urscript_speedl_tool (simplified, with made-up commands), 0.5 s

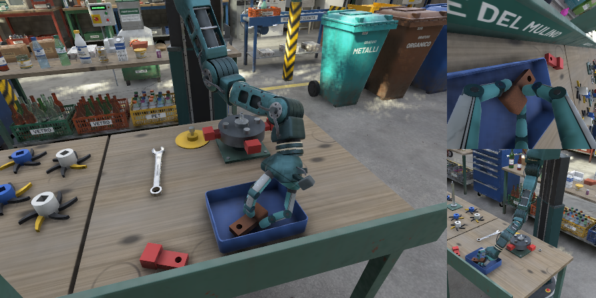R 54 440 382, -59 67 -46, -80 -37 48, 29, tips 0 -29 152, 9 5 147, -25 14 152. Base. Camera 478, -2 57 82, 100 3 0

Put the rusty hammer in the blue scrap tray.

speedl(in_tool([-0.010, -0.006, 0.009, 0.00, 0.00, 0.00]), a=5)
rq_move(232)
set_thumb([0.000, 0.000, 0.000])
set_index([0.002, 0.002, 0.002])
set_middle([0.000, 0.000, 0.002])
set_base([0.000, 0.000, 0.000])
